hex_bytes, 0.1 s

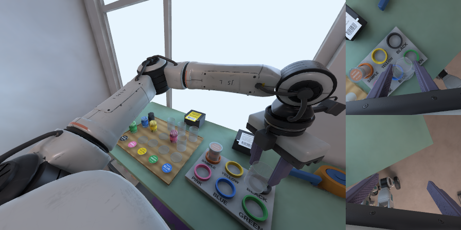R 462 231 -206, 0 100 0, 31 0 -95, 128. L 259 307 201, 19 98 4, 21 0 -98, 53. Base. Camera 503, 0 52 86, 100 0 0

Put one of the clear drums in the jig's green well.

80080080080080080000083487D80F7FB80A85D9B7800800800
